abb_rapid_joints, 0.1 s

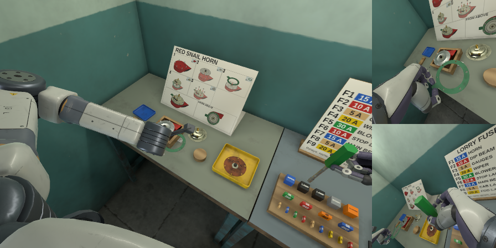R joints 57 87 -81 121 10 11 141, 474 -221 261, 8 95 -31, 100 -8 0, 11, tips 15 29 124, 15 65 125, 7 45 63, -10 43 56, -22 42 51. L joints 79 59 -109 134 35 -96 128, 416 271 105, 1 -2 -100, -70 -71 0, 4, tips 18 -33 107, 18 -58 108, 6 -44 66, -10 -42 59, -22 -40 54. Torso joints 775. Base. Head 24 48. Camera 122 32 645, 61 27 -74, 41 -91 0
T_ROB_R: MoveAbsJ [57.0,87.3,-80.9,121.4,10.4,11.2,141.3], vmax, fine, tool0;
T_ROB_R: g_MoveTo 11.1;
T_ROB_R: Set_thumb [14.9,28.8,123.9];
T_ROB_R: Set_index [15.2,64.7,125.3];
T_ROB_R: Set_middle [6.9,45.0,63.1];
T_ROB_R: Set_ring [-10.0,43.1,55.9];
T_ROB_R: Set_little [-22.0,42.0,50.5];
T_ROB_L: MoveAbsJ [78.9,59.3,-108.6,134.3,35.2,-95.9,127.6], vmax, fine, tool0;
T_ROB_L: g_MoveTo 3.7;
T_ROB_L: Set_thumb [18.2,-32.8,106.7];
T_ROB_L: Set_index [18.4,-58.5,108.1];
T_ROB_L: Set_middle [6.3,-44.4,66.4];
T_ROB_L: Set_ring [-9.6,-41.8,59.3];
T_ROB_L: Set_little [-21.5,-40.5,53.6];
Set_torso [775.4];
Set_base [0.0,0.0,0.0];
Set_head [24.0,48.0];

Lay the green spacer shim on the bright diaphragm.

T_ROB_R: MoveAbsJ [57.0,87.2,-80.9,121.4,10.2,11.2,141.5], vmax, fine, tool0;
T_ROB_R: g_MoveTo 0.0;
T_ROB_R: Set_thumb [16.5,40.7,120.9];
T_ROB_R: Set_index [17.0,51.9,121.2];
T_ROB_R: Set_middle [6.9,45.1,63.2];
T_ROB_R: Set_ring [-10.1,43.3,55.8];
T_ROB_R: Set_little [-21.6,42.1,50.4];
T_ROB_L: MoveAbsJ [82.6,68.9,-109.2,130.1,32.2,-76.9,106.1], vmax, fine, tool0;
T_ROB_L: g_MoveTo 0.0;
T_ROB_L: Set_thumb [17.9,-35.3,105.1];
T_ROB_L: Set_index [19.2,-54.0,105.8];
T_ROB_L: Set_middle [6.3,-44.5,66.4];
T_ROB_L: Set_ring [-9.7,-41.9,59.2];
T_ROB_L: Set_little [-21.3,-40.5,53.5];
Set_head [23.9,48.0];
